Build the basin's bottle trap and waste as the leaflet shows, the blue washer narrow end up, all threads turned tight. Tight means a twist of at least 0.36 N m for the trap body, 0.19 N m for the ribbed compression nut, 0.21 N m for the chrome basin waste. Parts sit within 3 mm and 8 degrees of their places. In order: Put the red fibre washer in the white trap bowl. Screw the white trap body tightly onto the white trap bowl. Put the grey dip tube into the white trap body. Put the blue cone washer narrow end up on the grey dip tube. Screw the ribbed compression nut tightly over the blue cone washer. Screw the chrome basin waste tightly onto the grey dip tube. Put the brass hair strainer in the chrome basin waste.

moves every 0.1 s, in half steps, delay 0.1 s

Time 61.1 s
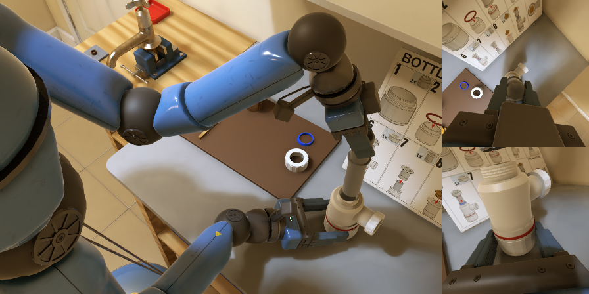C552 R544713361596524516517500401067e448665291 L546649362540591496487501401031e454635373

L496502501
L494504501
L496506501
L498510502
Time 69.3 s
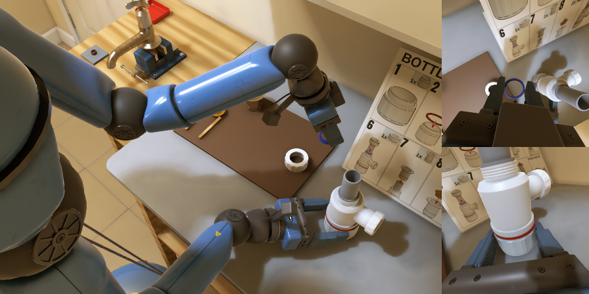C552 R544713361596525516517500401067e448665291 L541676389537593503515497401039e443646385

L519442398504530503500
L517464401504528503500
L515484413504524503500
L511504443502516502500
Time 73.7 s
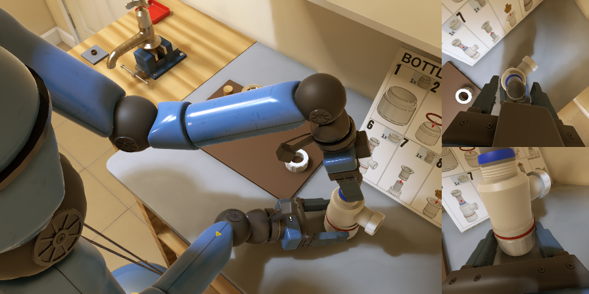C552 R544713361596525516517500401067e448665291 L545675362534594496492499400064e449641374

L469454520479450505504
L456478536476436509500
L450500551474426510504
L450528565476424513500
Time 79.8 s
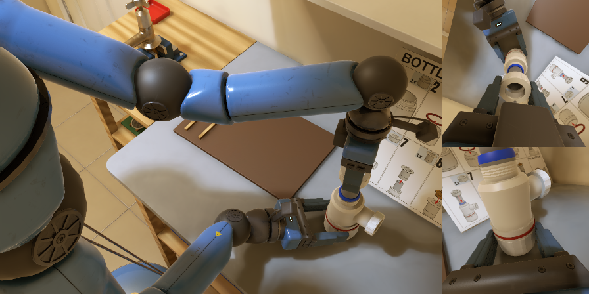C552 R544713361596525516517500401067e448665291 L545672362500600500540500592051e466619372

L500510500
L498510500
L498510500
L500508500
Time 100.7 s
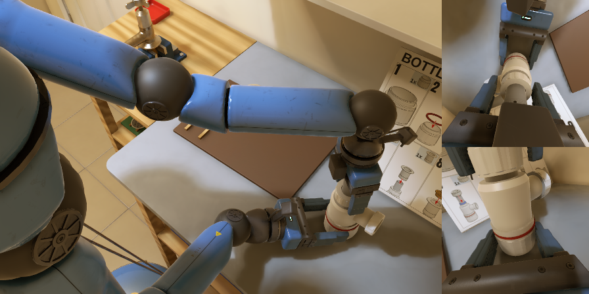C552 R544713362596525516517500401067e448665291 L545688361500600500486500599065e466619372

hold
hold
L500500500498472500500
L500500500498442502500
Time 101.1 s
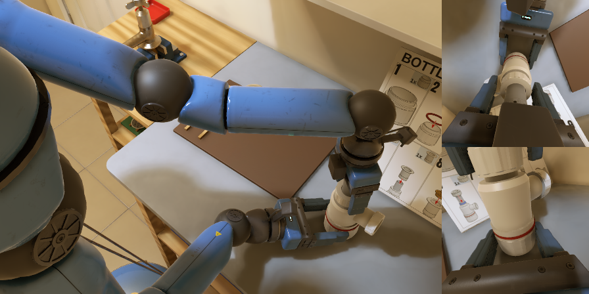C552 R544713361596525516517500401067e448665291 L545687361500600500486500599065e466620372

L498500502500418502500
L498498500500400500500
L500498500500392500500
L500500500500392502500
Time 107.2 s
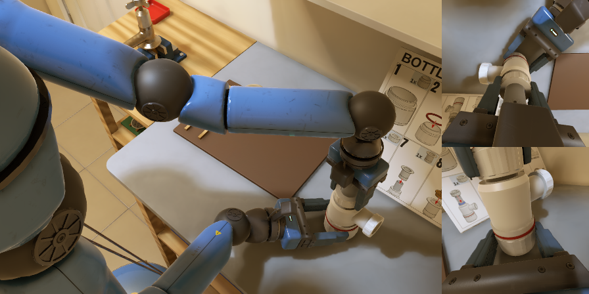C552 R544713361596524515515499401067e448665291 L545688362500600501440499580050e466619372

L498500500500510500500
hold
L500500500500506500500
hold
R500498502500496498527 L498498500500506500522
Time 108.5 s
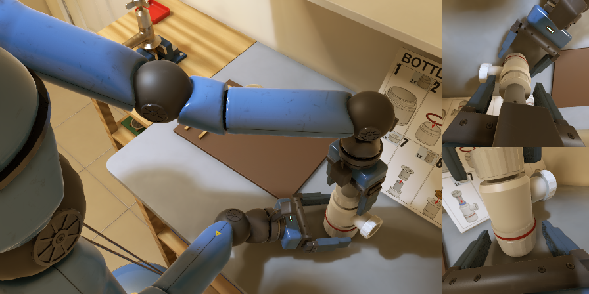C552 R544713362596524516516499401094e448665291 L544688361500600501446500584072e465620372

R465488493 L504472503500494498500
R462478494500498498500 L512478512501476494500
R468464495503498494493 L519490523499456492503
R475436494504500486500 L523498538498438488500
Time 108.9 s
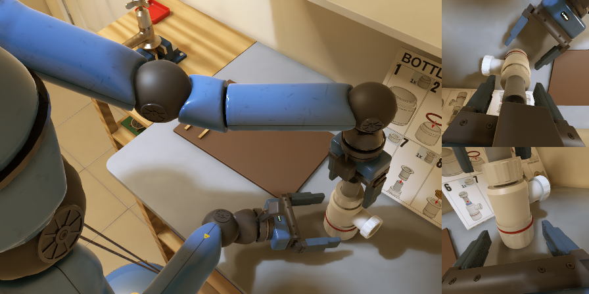C552 R537709360596523516517500401094e446665287 L546684363503600501435501576072e465620372

R481410495503500480460 L521504552496426483504
R482396497503500478500 L509508562495420481500
R482396495506500477500 L494510568493420481500
R486416496503500480500 L478512578491420480500
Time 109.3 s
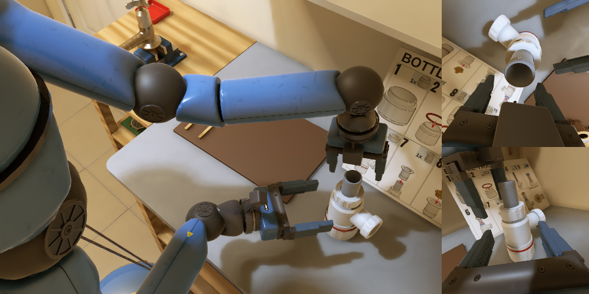C552 R533689359598509517517500401075e444664279 L550685375515599503405513529076e462626377

R490444499502500486500 L465514584487420482503
R496472499 L452516590484424483500
R500492500 L444518593484428487500
L438518592483430491500
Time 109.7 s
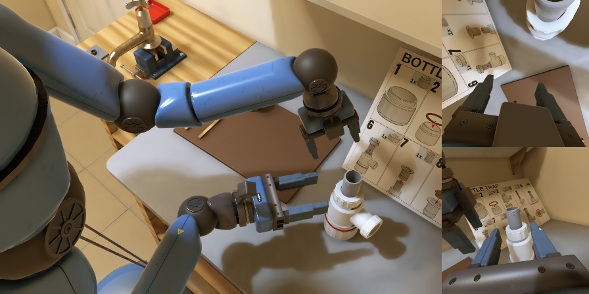C552 R531679359599501517517501401054e443663276 L541688394526596505408526469079e449641385

L436516591482434495500
L432516589482438499500
L430518589481438503500
L432518591483434508500
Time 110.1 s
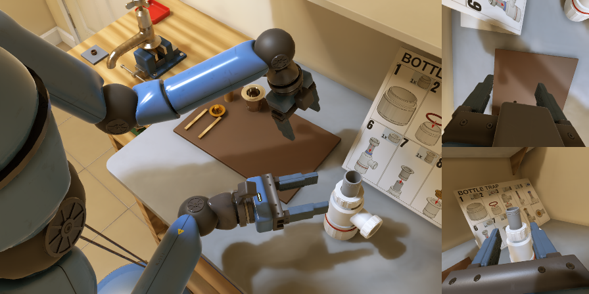C552 R531679359599500517517500401054e443663276 L526692414526596505436521426079e436651393

L434518591482432511500
L434520591484428514500
L438518590485426518500
L445516583487428520500
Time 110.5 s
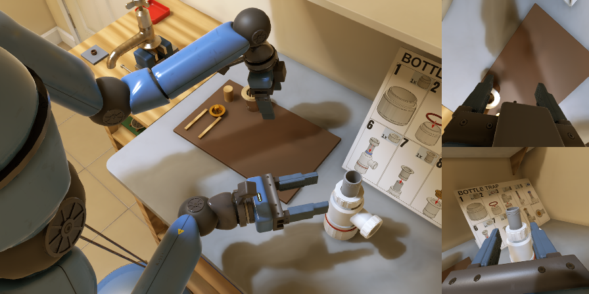C552 R531679359599500517517500401054e443663276 L511696435515599503483506402079e430653400

L455514574489434521500
L467510556493448517500
L481506536498466512500
L489502517501484506500
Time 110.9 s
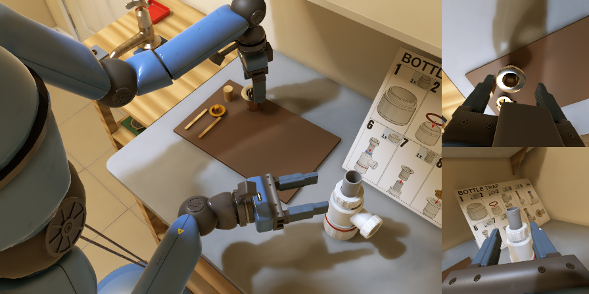C552 R531679359599500517517500401054e443663276 L502699449501600499527499404079e433649409

hold
hold
hold
hold
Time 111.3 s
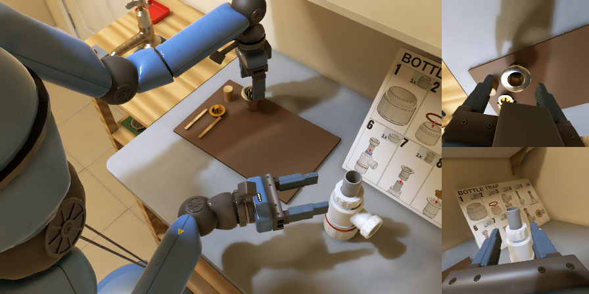C552 R531679359599500517517500401054e443663276 L502699450500600500531500405079e433648410

hold
L500500500
L500500500
hold
L500500500
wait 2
R512498502 L502516500
R525498506 L502534498
R535500507 L502552498
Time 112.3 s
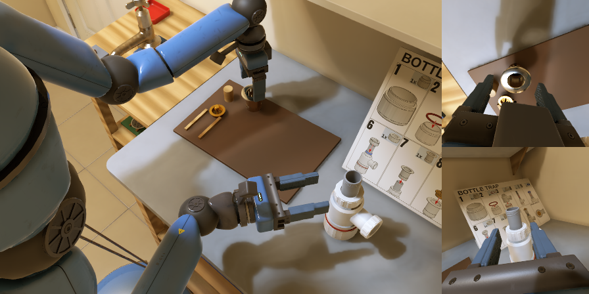C552 R532679359599500517517500401054e443663277 L502701451500600500531500405079e434648410

R539500508 L500562500
R537500508 L500552500
R533500507 L500536500
R529498506 L500518500
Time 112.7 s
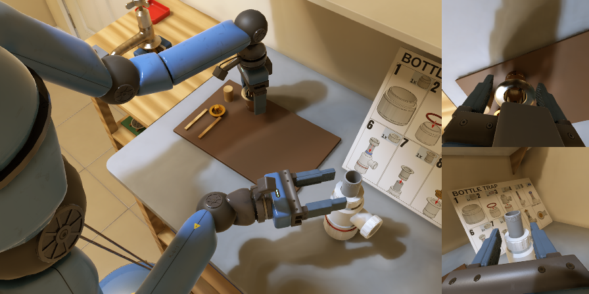C552 R540679361599500517517500401054e443664282 L502713450500600500531500405079e434648410

R524500504
R514500502
hold
hold
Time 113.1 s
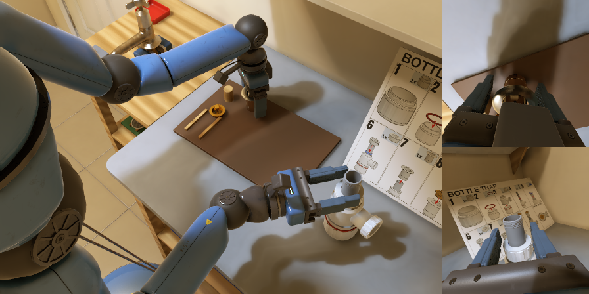C552 R546679362599500517517500401054e445665286 L502715450500600500531500405079e434647410

R498498500500500500466 L500498500500500500471
hold
hold
hold
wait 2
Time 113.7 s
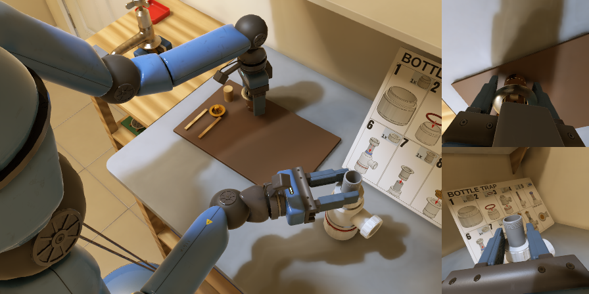C552 R545679362599500517517500401033e445664286 L502715450500600500531500405062e434647410

hold
hold
L500486498500498498500
L503468492500494498500
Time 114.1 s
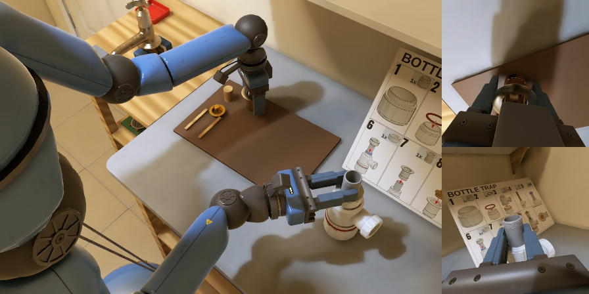C552 R545679362599500517517500401031e445664286 L502715450500600500531500405062e434647410

L512452473501482494500
L525444453502466486500
R500500498 L536440433503448482500
L545438418499436478500
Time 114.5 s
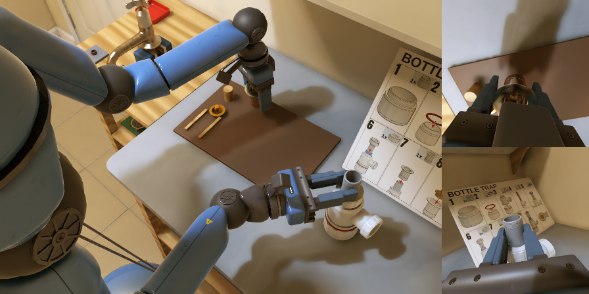C552 R545679362599500517517500401031e445664286 L506704443507600502549498413062e431650406

L550438410494432475500
L552440409489430476500
L554438409485430480500
L552440411482430483500
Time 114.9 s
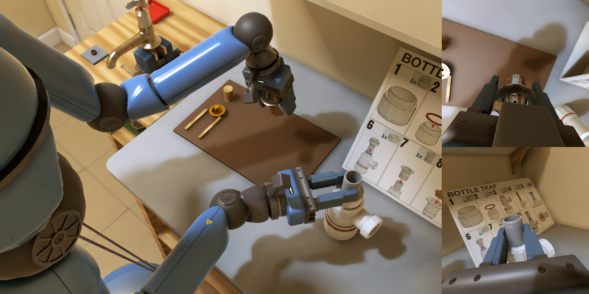C552 R546679362599500517517500401031e445664286 L517691423523597506585483450062e430653397

L552440411480430487500
L552440409477430491500
L548442408474428496500
L546446408473428502500
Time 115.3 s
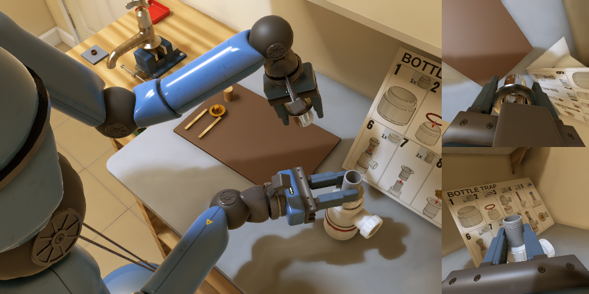C552 R546679362599500517517500401031e445664286 L529677403529596505596471503062e436650390

L545450406474426508500
L541456403478426515500
L539464401481424519500
L535470400485424522500
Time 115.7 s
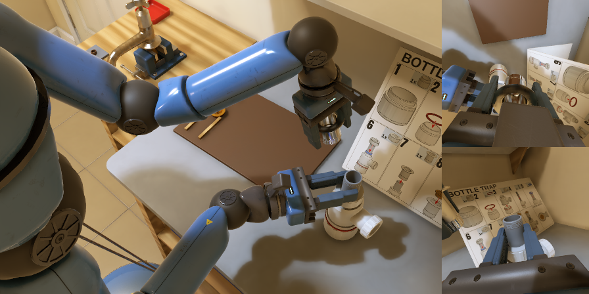C552 R546679362599500517517500401031e445664286 L538667382519598501580484558062e450640383

L528482409489432523500
L521494424493444519500
L513506451498462512500
L506514477499480506500
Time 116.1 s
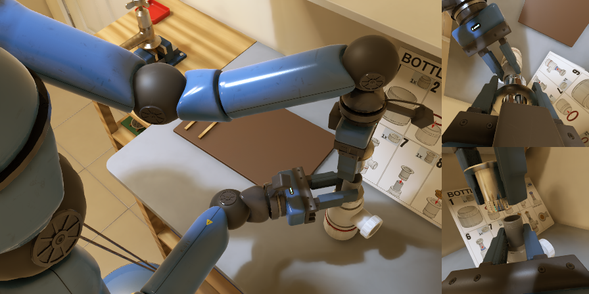C552 R546679362599500517517500401031e445664286 L544665363503600500545499589062e464623374

L501512492
L500504500
L500500502500500500500
hold
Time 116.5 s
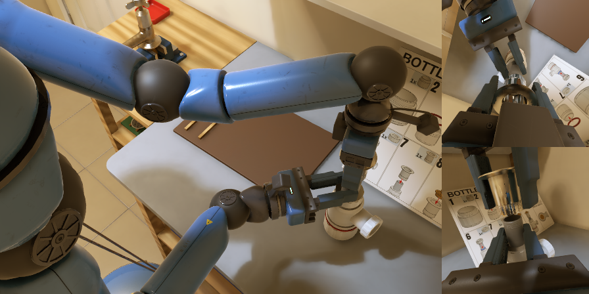C552 R546679362599500517517500401031e445664286 L545667362501600500540500592062e465620372

L500500500
L502502500
L502504500500500502500
L502506500
L500508500
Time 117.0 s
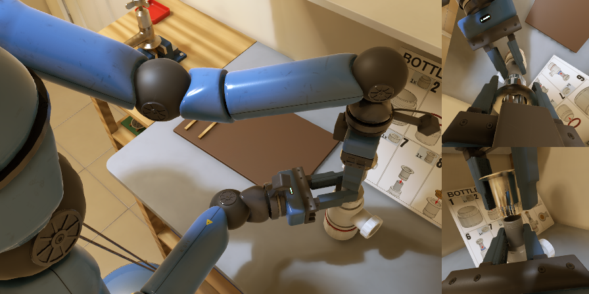C552 R546679362599500517517500401031e445664286 L545667362500600500540500592062e466619372

L500508500
L500508500
L500508500
L500508500
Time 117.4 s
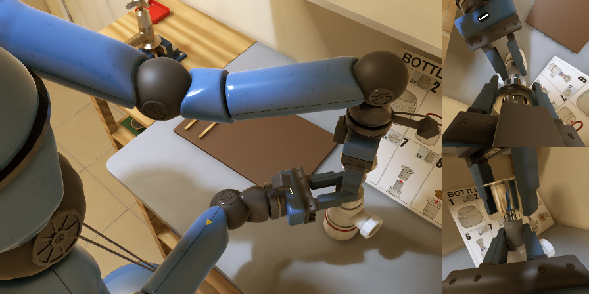C552 R546679362599500517517500401031e445664286 L545669362500600500540500592062e466619372

L500510500
L500498500
hold
hold
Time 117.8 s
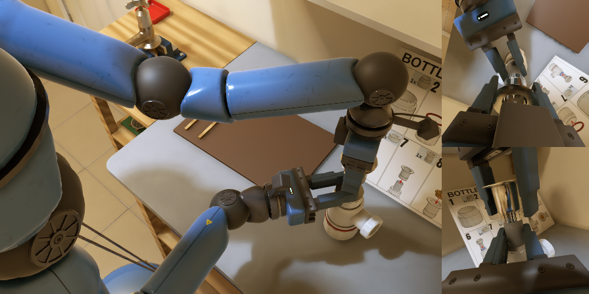C552 R546679362599500517517500401031e445664286 L545670362500600500540500592062e466619372

hold
hold
hold
L498488500
L498480500
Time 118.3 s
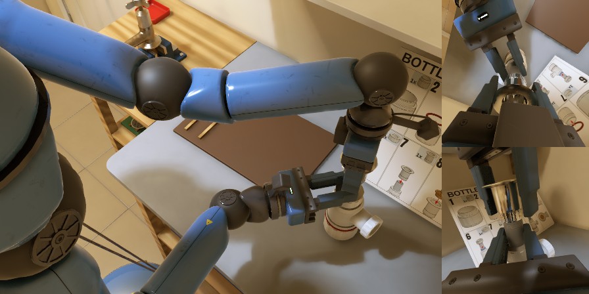C552 R546679362599500517517500401031e445665286 L545669362500600500540500592062e466619372

L500486500
hold
L500498500
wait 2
L498502500
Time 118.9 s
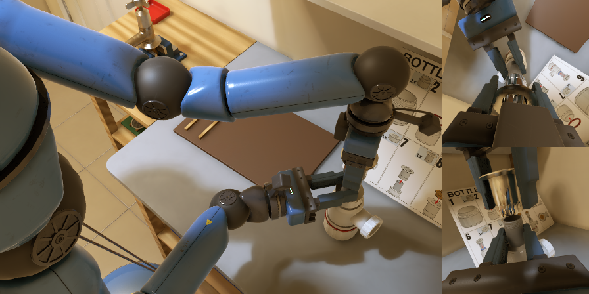C552 R546679362599500517517500401031e445664286 L545667362500600500540500592062e466619372

L498506500
L498508500
L498510500
L500510500
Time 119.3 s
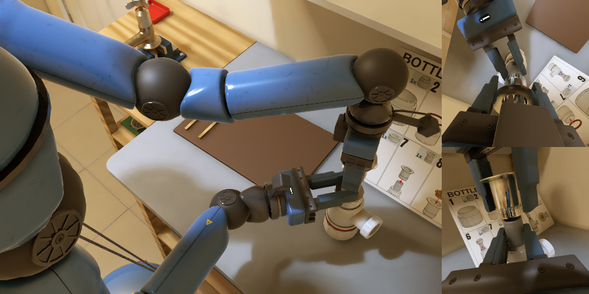C552 R546679362599500517517500401031e445664286 L545668362500600500540500592062e466619372

L500510500
L500510500
L500510500
L500506500
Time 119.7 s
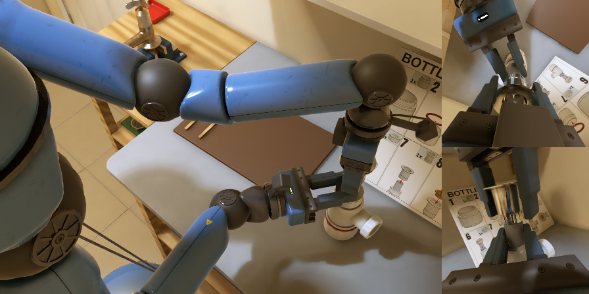C552 R546679362599500517517500401031e445664286 L545671361500600500540500592062e466620372

hold
hold
L500500500500528500500
L500502500500558500500
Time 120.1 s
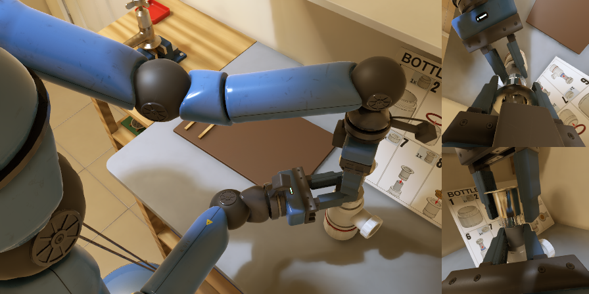C552 R546679362599500517517500401031e445664286 L545671361500600500543500590062e466620372

L500502500500580500500
L500502500500596500500
L500502500500604500500
L500502500500608500500
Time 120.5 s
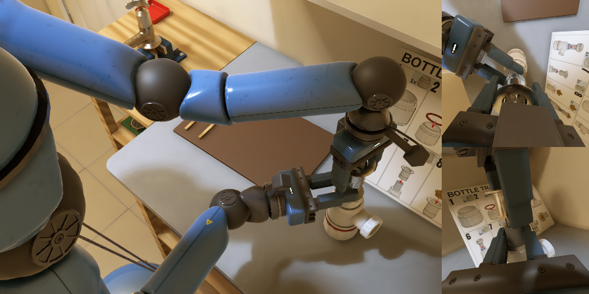C552 R546679362599500517517500401031e445664286 L545672361500600500589500546062e466619372

L500502500500608500500
L500502500500606500500
L500502500500606500500
L498502500500606500500
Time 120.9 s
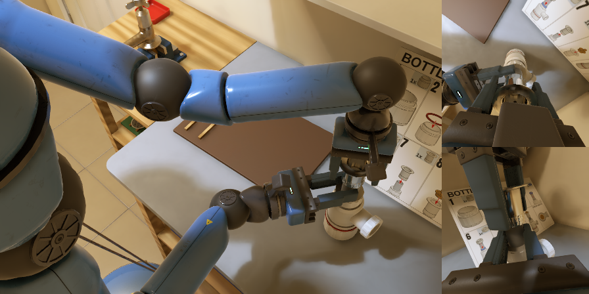C552 R546679362599500517517500401031e445664286 L545672361500600500594500467062e466619372

L498502500500606500500
L498502500500606500500
L498502500500606500500
L498502500500608500500
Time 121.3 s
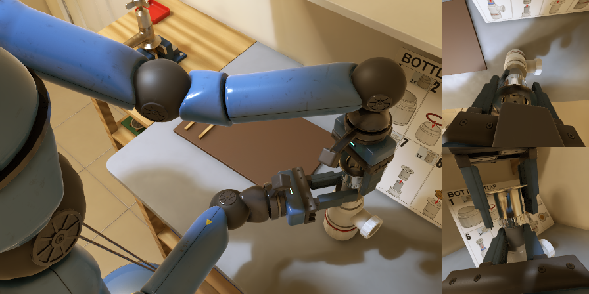C552 R545679362599500517517500401031e445664286 L545672361500600500541500409062e466620372

L498502500500608500500
L498502500500602500500
L498500500500576500500
L498500500500548500500
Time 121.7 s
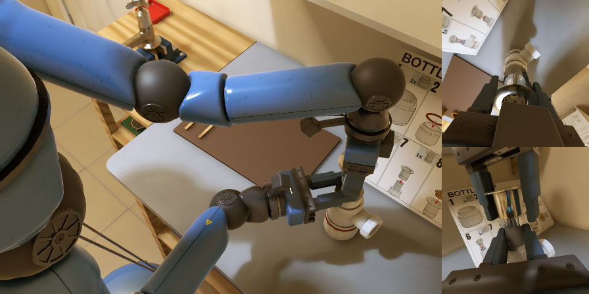C552 R545679362599500517517500401031e445664286 L545672361500600500466501406062e465620372

L498500500500538500500
L500500500500536500500
L500500500500534500500
L498500500500540500500
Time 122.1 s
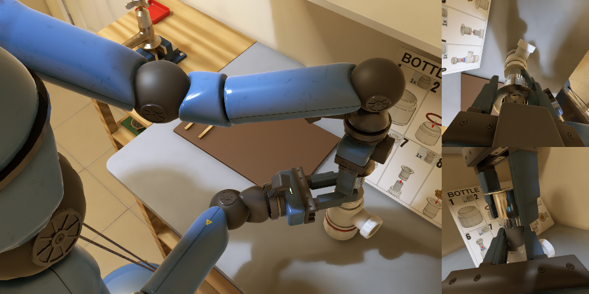C552 R545679362599500517517500401031e445664286 L545672361500600501440501420062e465620372

L498500500500566500500
L498500500500592500500
L498500500500602500500
L500500500500606500500
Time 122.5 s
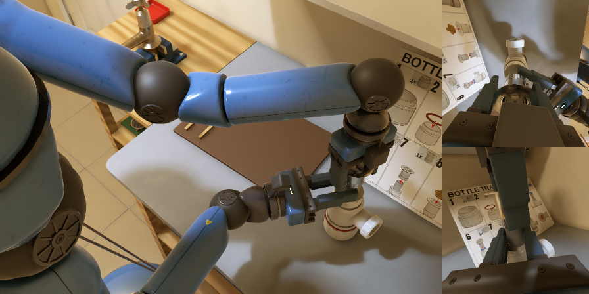C552 R545679362599500517517500401031e445664286 L545672361501600500407501464062e465621372

L500500502500606500500
L500500502500606500500
L500500502500606500500
L500500500502606500500
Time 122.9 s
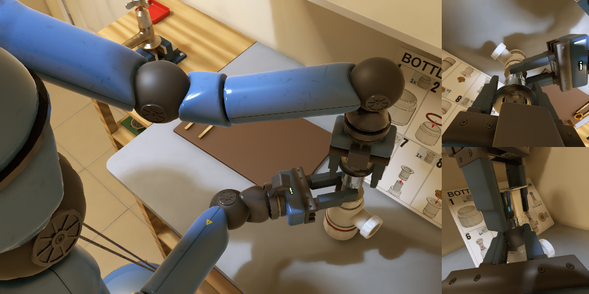C552 R545679362599500517517500401031e445664286 L545672361501600500410501543062e465620372

L500500500500606500500
L500500502500604500500
L500500502500584500500
L500500500500560500514
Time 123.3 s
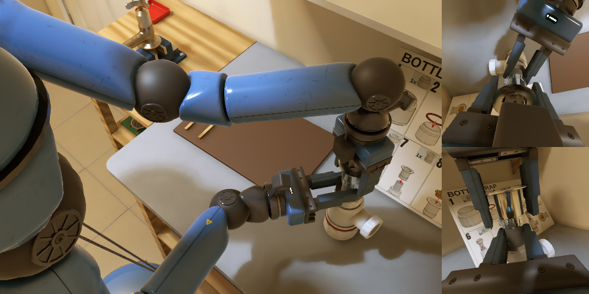C552 R545679362599500517517500401031e445664286 L545672361500600500466500594062e465620372

L500500500500532500500
hold
hold
L500500500500500500500
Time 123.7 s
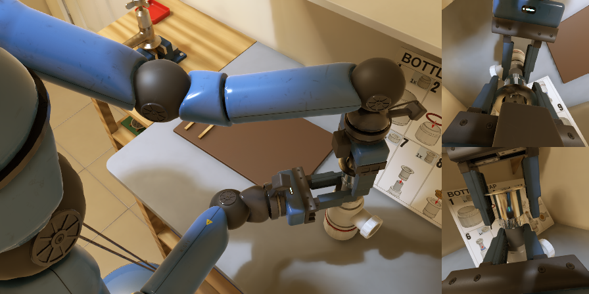C552 R545679362599500517517500401031e445664286 L545672361500600500486500599067e466620372

hold
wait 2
L500498500500472500500
L500498500500440500500
L500500500500414500500
